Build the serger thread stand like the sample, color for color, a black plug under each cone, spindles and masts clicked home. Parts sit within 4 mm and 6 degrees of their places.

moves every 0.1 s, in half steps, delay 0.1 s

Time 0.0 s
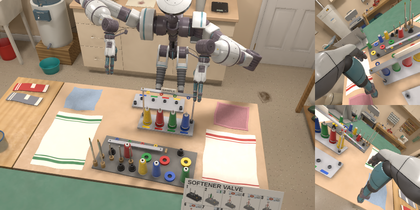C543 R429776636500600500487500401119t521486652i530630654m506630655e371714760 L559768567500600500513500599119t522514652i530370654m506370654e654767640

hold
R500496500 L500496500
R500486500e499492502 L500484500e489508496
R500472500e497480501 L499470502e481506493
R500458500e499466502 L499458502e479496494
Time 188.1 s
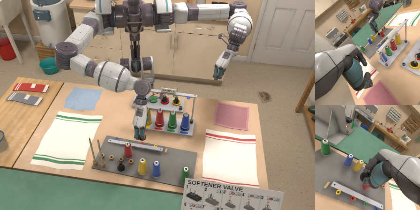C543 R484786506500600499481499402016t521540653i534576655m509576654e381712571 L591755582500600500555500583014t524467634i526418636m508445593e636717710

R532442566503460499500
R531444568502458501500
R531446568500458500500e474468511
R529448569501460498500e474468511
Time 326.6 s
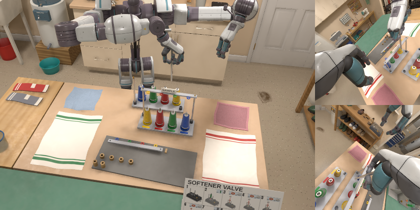C543 R527737584487599492598512486000t524541634i528568636m509555579e397684573 L591713582500600500555500584046t521475653i534409655m509409654e637714695

R553596529e560538485
R541606522e549546485
R530612516e538554485
R523614513501502498500e534560485
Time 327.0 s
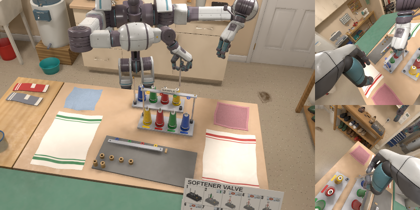C543 R538757590487599493598512486000t524541634i528568636m509555579e409693570 L591713582500600500555500584046t521475653i534409655m509409654e637714695

R516614508e526564489
R510616508e521566489
R507612505e516566491
R502606505e514566492
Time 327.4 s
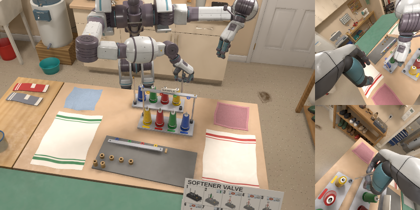C543 R541778591487599493598512485000t524541634i528568636m509555579e413702568 L591712582500600500555500584046t521475653i534409655m509409654e637714695

R502578501
R500552500
R500524500
R498508499
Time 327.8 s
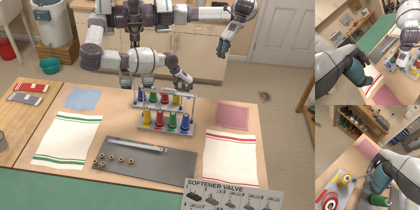C543 R542796592487599493598512485000t524541634i528568636m509555579e415714567 L591712582500600500555500584046t521475653i534409655m509409654e637714695

hold
hold
R498506495499502502500
R495510491
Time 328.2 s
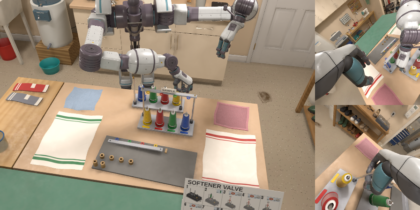C543 R542796592487599493598511485000t524541634i528568636m509555579e415714567 L591712582500600500555500584046t521475653i534409655m509409654e637714695

R496508494
hold
hold
R500502500
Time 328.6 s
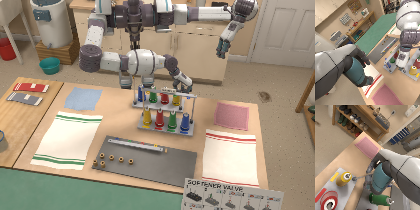C543 R541798591487599493598512484000t524541634i528568636m509555579e415715567 L591712582500600500555500584046t521475653i534409655m509409654e637714695

R499504502
R499508502
R500508500
R500510500
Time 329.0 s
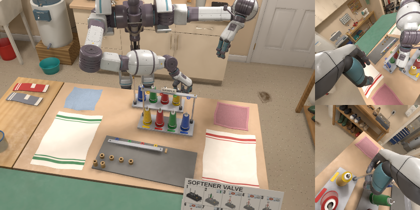C543 R541799591487599493598512484000t524541634i528568636m509555579e415716567 L591712582500600500555500584046t521475653i534409655m509409654e637714695

R500512500
hold
hold
hold
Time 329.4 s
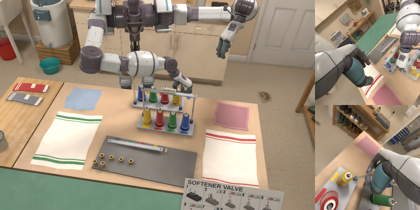C543 R541801591487599493598512484000t524541634i528568636m509555579e415717567 L591712582500600500555500584046t521475653i534409655m509409654e637714695

hold
R500516500
R500532500i500496498m500501499
R500542500t501506498e506522502
R500540500e506518502
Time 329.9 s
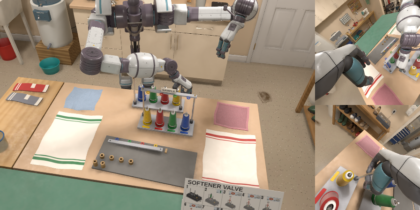C543 R542804591487599493598512484000t524542633i527568635m509556579e416720567 L591712582500600500555500584046t521475653i534409655m509409654e637714695

R496538500t501504498
R494532500t501505498
R494518498
R494502498t501505498
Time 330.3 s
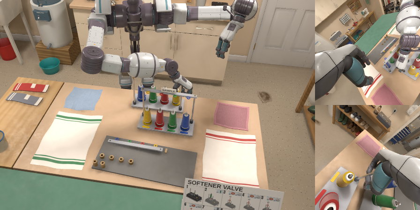C543 R542805591486599493598513484001t524541633i527568635m509556579e417719567 L591713582500600500555500584046t521475653i534409655m509409654e637714695

R494492498
R496482499
R496482499
hold
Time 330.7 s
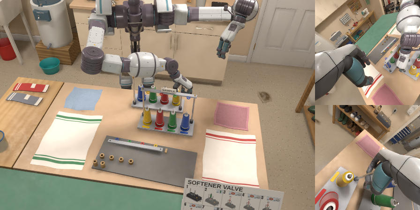C543 R541803591486599492598513484000t524541633i527568636m509556579e416718567 L592712582500600500555500584046t521475653i534409655m509409654e637714695

hold
hold
R500500500500500500500
hold
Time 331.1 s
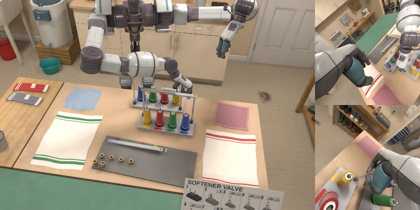C543 R541802591486599492598512484000t524542633i527569636m509556579e415718567 L591712582500600500555500584046t521475653i534409655m509409654e637714695

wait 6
Rt500503499i501495497
Rt500501500i501498499
R497498501t500499500i500500501
R497496501i500501500
hold
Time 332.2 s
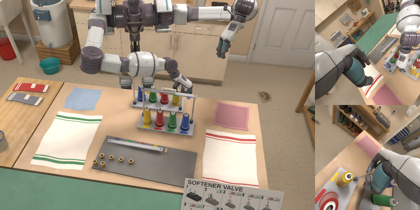C543 R541802591486599492598512484001t524542633i527570637m509556579e415717567 L591712582500600500555500584046t521475653i534409655m509409654e637714695

Rt500499500i500501499
Rt500498500i500501499
Rt500495500i499505499m500500501
Rt500492500i498512498m500499506
Rt500490502i498513499m500498509
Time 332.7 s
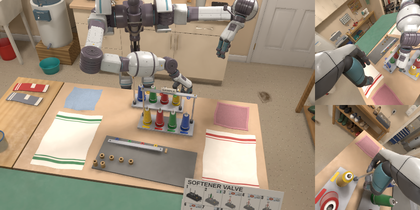C543 R541802591486599492598512484005t524539633i527573636m509556579e415717567 L591712582500600500555500584046t521475653i534409655m509409654e637714695

Rt500493501m500498509
Rt500497500m500500507
Rt500500499i500501500m500500505
R500492500t500501499i500499500
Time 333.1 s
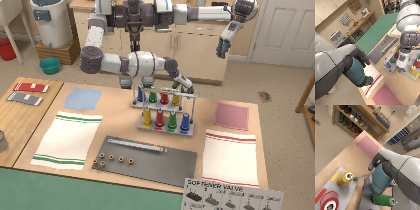C543 R541802591486599492598512484019t524530634i525585635m509554589e415717567 L591712582500600500555500584046t521475653i534409655m509409654e637714695

R500476500m500500502
R500454500
R500436500
R501418498e492444503
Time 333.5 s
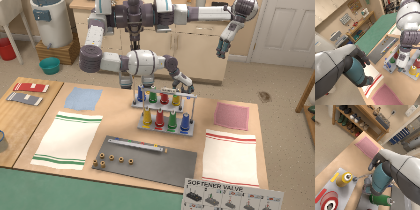C543 R541795591487599492598512484018t524531633i525584635m509554592e414713567 L591712582500600500555500584046t521475653i534409655m509409654e637714695

R501400498e491434505
R497390492500498500500e486430508
R495390485500496500500e480438507
R486406460500490500500e467458507
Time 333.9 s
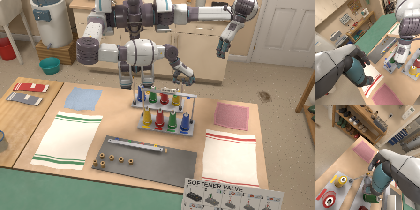C543 R541775590487599492598512485018t524531633i525584635m509554593e411699568 L591713582500600500555500584046t521475653i534409655m509409654e637714695

R473434427498482499500e451484504
R463464402497472497500e442512501
R463482397495466496500
R462494399495462496500
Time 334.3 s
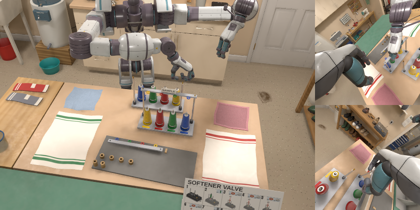C543 R535762575490599488599510500018t524531633i525584635m509554593e400700569 L591713582500600500555500584046t521475653i534409655m509409654e637714695

R459502402495460496500
R455518407495460496500
R447532415495460496500e463558502
R440544423495460496500e464558505
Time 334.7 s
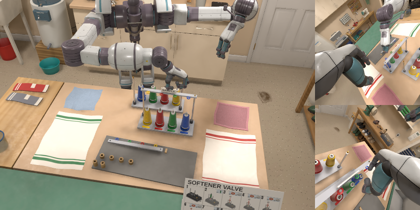C543 R527764556497599484596508528018t524531633i525584635m509554593e392712569 L591712582500600500555500584046t521475653i534409655m509409654e637714695

R435550429495462496500e465560508
R434560438495462496500e469564507
R432562443495460496500e472560506
R432564448498460495500e477556508
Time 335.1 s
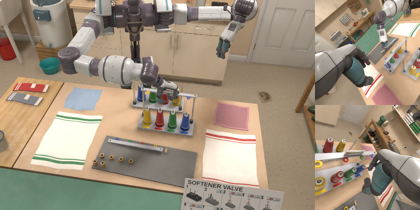C543 R515773543504598482586506551018t524531633i525584635m509554593e386722570 L591712582500600500555500584046t521475653i534409655m509409654e637713695

R433568452498460495500e482552508
R432566454497460497500
R433574458499460497500
R433572458500462496500
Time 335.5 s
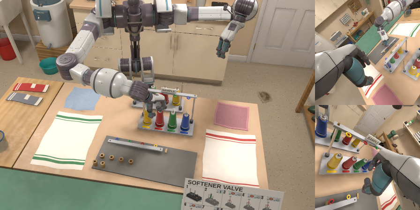C543 R500788532514598484565503576018t524531633i525584635m509554593e381736572 L591713582500600500555500584046t521475653i534409655m509409654e637714695

R432574460500462496500e502534507
R431576462497460497500
R430576464497460497500
R431580467499466497500
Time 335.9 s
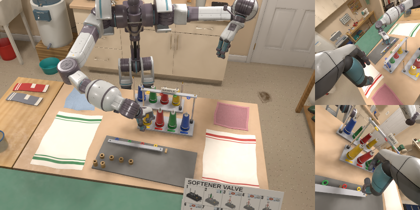C543 R486803524523597489541501591018t524531633i525584635m509554593e382744574 L591712582500600500555500584046t521475653i534409655m509409654e637713695

R431580467500474500500e512526503
R442566473499482502500e508516501
R460546482e504510501
R480526490
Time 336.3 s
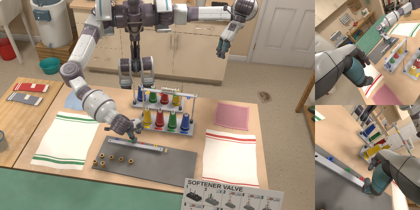C543 R474817518526596494526499597018t524531633i525584635m509554593e383748574 L591712582500600500555500584046t521475653i534409655m509409654e637714695

R493508495
hold
R500500500500500500500
R500500500
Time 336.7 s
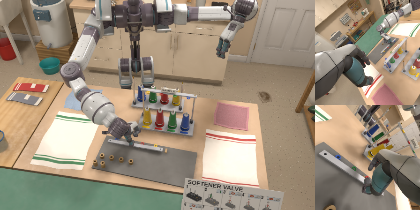C543 R471820517525597494525500597018t524531633i525584635m509554593e383749575 L591712582500600500555500584046t521475653i534409655m509409654e637713695

hold
R500510500
R501524498499496502500
R501546498
